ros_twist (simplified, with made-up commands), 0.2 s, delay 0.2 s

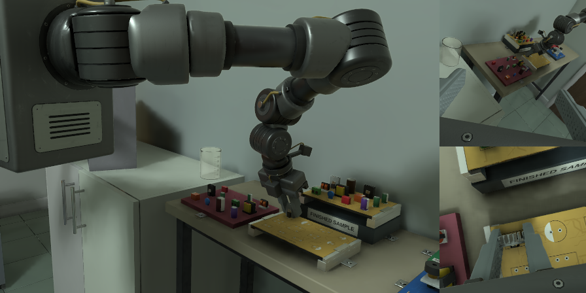R 534 -347 49, 45 -11 -89, -23 -97 0, 26. L 386 311 333, 42 -86 -28, -86 -47 17, 110. Base. Camera -278 -702 387, 79 57 -21, 59 -81 3

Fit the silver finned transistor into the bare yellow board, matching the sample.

right_twist: {linear: {x: 0.000, y: -0.002, z: 0.000}, angular: {x: 0.00, y: -0.01, z: 0.00}}
right_gripper: {position: 0.036}
left_twist: {linear: {x: 0.000, y: 0.000, z: 0.000}, angular: {x: 0.00, y: 0.00, z: 0.00}}
left_gripper: {position: 0.110}
cmd_vel: {linear: {x: 0.000, y: 0.000}, angular: {z: 0.00}}
